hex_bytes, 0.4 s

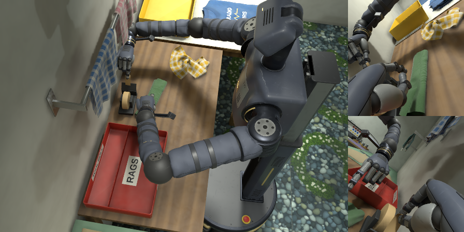R -171 1180 976, -6 77 -63, -8 -64 -77, 0, tips 14 41 125, 16 52 126, 7 45 62, -10 43 56, -22 42 51. L -67 1242 835, -1 97 26, 7 26 -96, 0, tips 32 -78 94, 29 -110 121, 5 -40 64, -10 -38 59, -22 -37 55. Base. Camera 2099, 3 84 54, 100 -3 0

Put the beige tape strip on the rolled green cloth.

8078907A4800800800FFF800800800800800800800800800800800800800800800800800800800800800FFF800800800800800800800800800800800800800800800800800800
